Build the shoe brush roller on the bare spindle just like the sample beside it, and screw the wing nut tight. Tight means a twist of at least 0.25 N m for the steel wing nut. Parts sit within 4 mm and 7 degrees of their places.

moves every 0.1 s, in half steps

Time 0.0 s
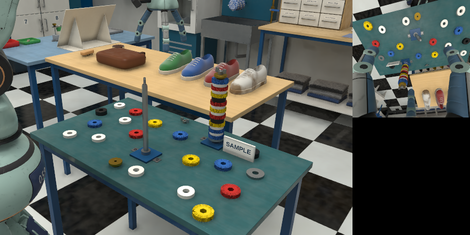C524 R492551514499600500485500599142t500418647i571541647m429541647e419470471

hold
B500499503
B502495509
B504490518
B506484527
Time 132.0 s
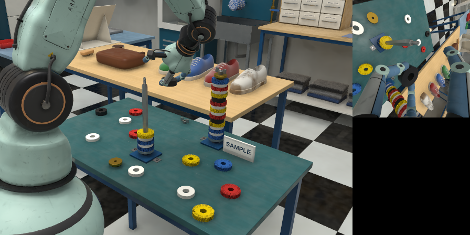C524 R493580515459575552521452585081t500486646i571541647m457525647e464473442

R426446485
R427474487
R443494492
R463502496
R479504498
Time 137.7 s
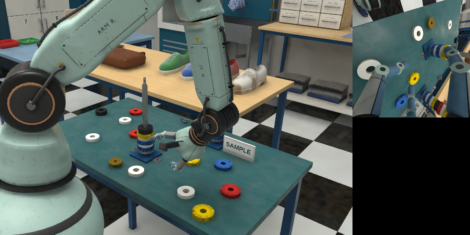C524 R504628472459575552514449585094t500484647i571541647m442534647e501498438

R587518447498504504500
R589520452498504504500
R588526460498504504500
R585530468497504501500
R566528477497504501500
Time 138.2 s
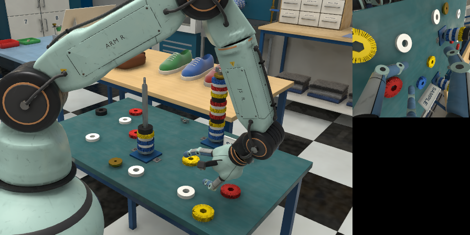C524 R527634460458574552518451585094t500484647i571541647m442534647e512510429

R546524482
R529516488
R516510493
R508504497
R503502499
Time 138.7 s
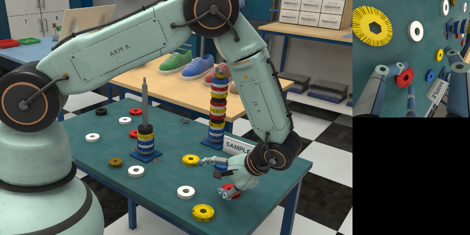C524 R535638457458574552519451585094t500484647i571541647m442534647e516516426

hold
R502500501
hold
R500500500
R500502500
R505508504
R509516510
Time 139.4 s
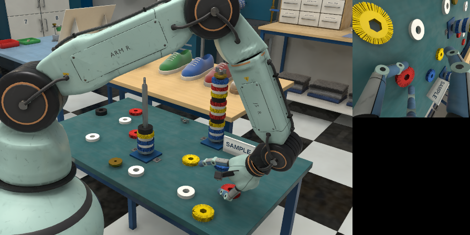C524 R535639457458574552519451585094t500484647i571541647m442534647e516517427

R508522508
R503522503
R502516501
hold
Rm498498499
Rm496496499
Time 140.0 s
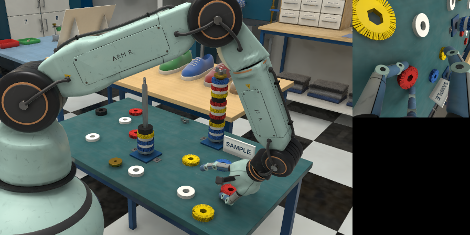C524 R537643458459574552519451585093t500484647i571541647m444535647e518521427

Rm505492500
Rm513486501
Rm513486501
Rm509488501
Rt500502500
Rt500503499
Rt500504499
R498502499t500505498
hold
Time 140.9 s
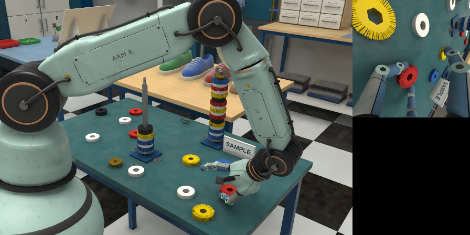C524 R537643458459574552519451585089t500484647i571541647m449530647e518521427

Rt500506497
hold
hold
R497488501
R494470504
